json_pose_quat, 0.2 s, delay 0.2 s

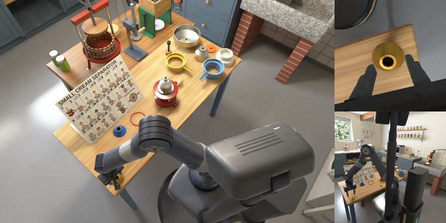R 384 293 58, 0 0 -100, 1 100 0, 54. Base. Camera 17 348 1155, 33 -39 -86, -76 -65 1
{"arm": {"position": [0.384, 0.293, 0.058], "rotation": [0.002, 0.004, 1.000, 0.000], "gripper": 0.054}, "base": [0.000, 0.000, 0.000]}

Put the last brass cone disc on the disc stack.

{"arm": {"position": [0.385, 0.291, 0.058], "rotation": [0.002, 0.004, 1.000, 0.002]}}
